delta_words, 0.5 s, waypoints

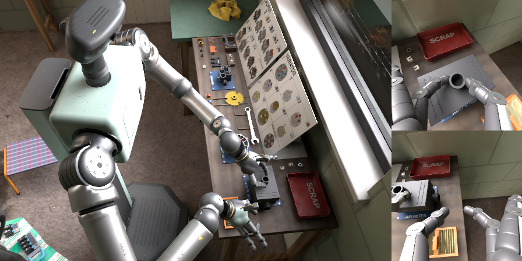R 214 1103 392, 70 71 6, 8 1 -100, 27, tips 0 -24 145, 23 99 132, 0 21 146, -23 99 132. L 276 1133 562, 64 71 -29, -42 0 -91, 25, tips 0 23 145, 23 -103 129, 0 -19 146, -23 -103 129. Base. Camera 1231, 0 82 58, 100 0 0

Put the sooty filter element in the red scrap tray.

R right 0 tipaway 0 open 1t500500500i500505496m500500500r500505496 L up 13 tipaway 0 close 17t500460477i500512510m500551461r500512510 B500500500
